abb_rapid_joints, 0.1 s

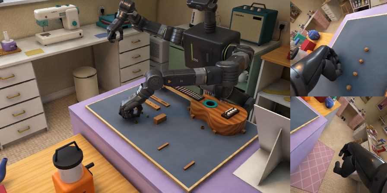R joints 121 82 -72 114 -91 92 -148, 424 -386 179, 0 0 -100, 100 0 0, 10, tips 18 29 107, 18 65 107, 6 44 74, -10 40 66, -22 39 59. L joints 108 23 -99 60 97 -52 3, 695 102 17, 0 0 -100, -84 55 0, 2, tips 17 -34 106, 18 -58 108, 7 -43 68, -10 -40 60, -21 -40 54. Torso joints 165. Base. Camera 1245 870 686, -55 -66 -51, -77 64 -1
T_ROB_R: MoveAbsJ [120.7,81.5,-72.1,114.3,-91.5,92.3,-147.8], vmax, fine, tool0;
T_ROB_R: g_MoveTo 10.0;
T_ROB_R: Set_thumb [17.6,29.4,106.6];
T_ROB_R: Set_index [17.5,65.0,107.4];
T_ROB_R: Set_middle [6.5,43.6,73.8];
T_ROB_R: Set_ring [-10.0,40.0,65.8];
T_ROB_R: Set_little [-21.5,39.4,59.3];
T_ROB_L: MoveAbsJ [108.3,23.4,-98.8,60.0,97.1,-51.8,3.4], vmax, fine, tool0;
T_ROB_L: g_MoveTo 2.1;
T_ROB_L: Set_thumb [17.3,-33.6,106.2];
T_ROB_L: Set_index [18.4,-57.9,108.3];
T_ROB_L: Set_middle [6.6,-43.4,68.0];
T_ROB_L: Set_ring [-9.6,-40.1,60.1];
T_ROB_L: Set_little [-21.2,-39.7,54.3];
Set_torso [165.2];
Set_base [0.0,0.0,0.0];

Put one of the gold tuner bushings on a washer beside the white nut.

T_ROB_R: g_MoveTo 10.5;
T_ROB_R: Set_thumb [17.7,28.9,106.0];
T_ROB_R: Set_index [17.4,64.8,107.4];
T_ROB_R: Set_middle [6.5,43.8,73.4];
T_ROB_R: Set_ring [-10.0,39.9,65.7];
T_ROB_R: Set_little [-21.2,39.4,58.6];
T_ROB_L: MoveAbsJ [110.3,25.1,-98.9,64.4,96.1,-52.9,6.8], vmax, fine, tool0;
T_ROB_L: g_MoveTo 0.0;
T_ROB_L: Set_thumb [17.7,-39.1,103.7];
T_ROB_L: Set_index [19.5,-51.9,105.5];
T_ROB_L: Set_middle [6.6,-43.4,65.0];
T_ROB_L: Set_ring [-9.6,-41.1,57.1];
T_ROB_L: Set_little [-21.2,-40.7,52.3];
Set_base [0.2,0.0,0.0];
